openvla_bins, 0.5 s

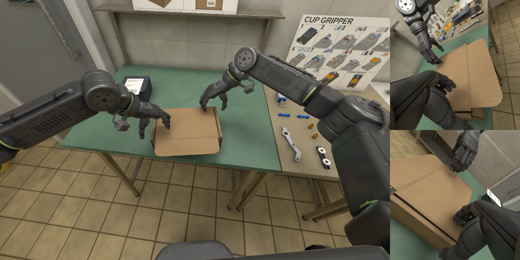R 72 -81 611, 5 63 77, -100 5 2, 55, tips 12 6 105, 17 73 106, 3 72 105, -10 73 102, -23 75 92. L -126 2 513, -6 67 74, -82 39 -41, 74, tips 12 4 105, 18 -82 106, 4 -83 106, -10 -82 102, -23 -82 88. Base. Camera 1359, 0 -63 -77

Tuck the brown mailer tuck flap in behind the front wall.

129 127 129 129 129 128 177 128 128 128 128 128 127 128 128 128 128 128 128 128 128 128 128 128 128 128 128 128 233 128 128 128 128 128 128 128 128 128 128 128 128 128 128 128 126 128 129
